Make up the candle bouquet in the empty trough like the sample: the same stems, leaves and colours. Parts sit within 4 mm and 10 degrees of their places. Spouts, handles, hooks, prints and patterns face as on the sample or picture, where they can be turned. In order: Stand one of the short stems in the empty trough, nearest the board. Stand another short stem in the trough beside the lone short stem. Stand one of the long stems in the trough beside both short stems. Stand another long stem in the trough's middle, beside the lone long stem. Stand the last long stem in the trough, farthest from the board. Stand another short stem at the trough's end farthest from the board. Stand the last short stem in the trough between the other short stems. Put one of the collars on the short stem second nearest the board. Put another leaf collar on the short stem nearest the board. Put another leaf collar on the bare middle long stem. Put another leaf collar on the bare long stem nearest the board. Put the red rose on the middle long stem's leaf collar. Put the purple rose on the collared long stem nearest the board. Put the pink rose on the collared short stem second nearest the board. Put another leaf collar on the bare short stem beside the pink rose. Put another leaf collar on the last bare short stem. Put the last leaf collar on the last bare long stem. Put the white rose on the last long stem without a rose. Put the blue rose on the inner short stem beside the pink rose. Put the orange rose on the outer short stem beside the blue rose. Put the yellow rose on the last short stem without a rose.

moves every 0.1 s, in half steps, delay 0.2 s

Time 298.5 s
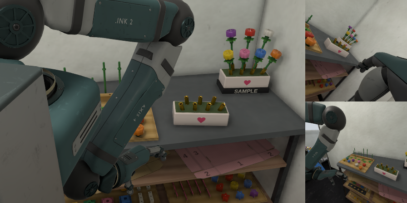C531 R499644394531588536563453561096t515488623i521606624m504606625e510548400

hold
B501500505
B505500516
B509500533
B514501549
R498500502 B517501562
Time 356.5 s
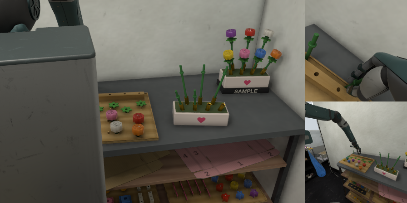C531 R436653525500600500496500600002t515535624i524553626m507553626e442530443

Rt500503499i499498499m500499499
hold
R500496500t500505499i499496499m499496499
R500478500
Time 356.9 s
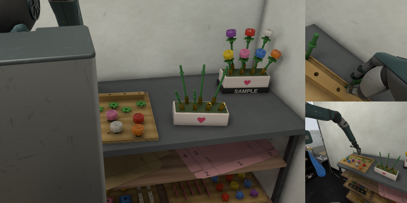C531 R436653525500600500496500600000t515536625i524552626m507552625e442530443

R502458498
R508450490500502500500
R518454478500504502500
R539462456498510502500
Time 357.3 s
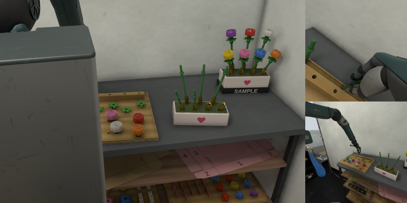C531 R436646524500600500497500600000t515536625i524550626m506550625e443523443

R561466436497516505500
R580470424497522507500
R588472423495526507500
R593476428495530507500
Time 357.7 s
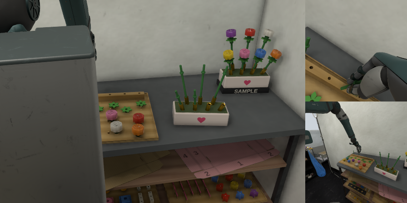C531 R447639512497600500508501600000t515536625i524550626m506549625e449509440

R597476431496532509500
R602478435496534509500
R605478438496534509500
R607480442496536509500
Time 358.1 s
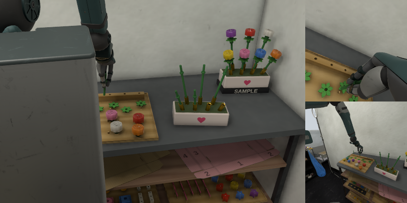C531 R466634497491600499529504595000t515536625i524550626m506549625e460499436

R612480445498538509500
R613480451498538509500
R614482455498540511500
R616484458498540511500
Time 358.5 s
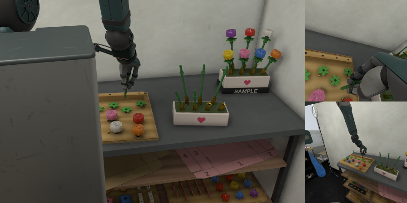C531 R487629486484599500553508584000t515536625i524550626m506549625e473493430

R619484462498540509500
R620484468499538508500
R621484472499538508500
R622486476499536508500
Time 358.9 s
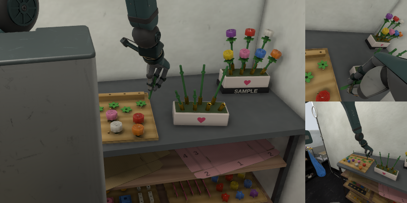C531 R510626479477597505574514566000t515536625i524550626m506549625e485491423

R623488482501536508500
R624490487501534508500
R623494492501532508500
R622498498501528506500
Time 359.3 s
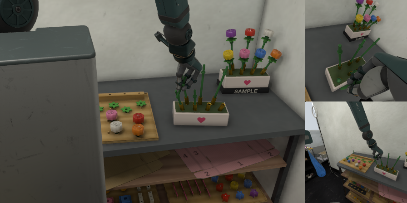C531 R535623475473595512587519545000t515536625i524550626m506549625e495494417

R621500504501526506500
R619506515501522506500
R614516522501520504500
R590532526503514504500
